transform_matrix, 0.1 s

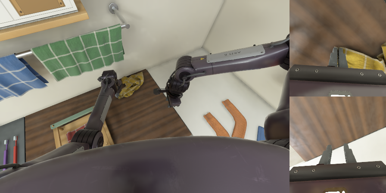R 403 -189 911, 8 1 -100, 100 1 8, 31. L 563 124 793, 0 0 -100, 82 -58 0, 2. Base. Head -8 60. Camera 121 -11 1513, 49 -7 -87, -14 -99 0
right matrix: -0.010 0.996 0.084 0.403 1.000 0.009 0.007 -0.189 0.007 0.084 -0.996 0.911; gripper: 0.031
left matrix: 0.579 0.815 -0.003 0.563 0.815 -0.579 0.002 0.124 0.000 -0.003 -1.000 0.793; gripper: 0.002
base: 0.000 0.000 0.000
head: -0.138 1.049

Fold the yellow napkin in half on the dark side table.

right matrix: -0.010 0.996 0.083 0.403 1.000 0.010 0.006 -0.188 0.005 0.083 -0.996 0.911
left matrix: 0.579 0.815 -0.008 0.562 0.815 -0.579 0.003 0.125 -0.002 -0.009 -1.000 0.792; gripper: 0.003
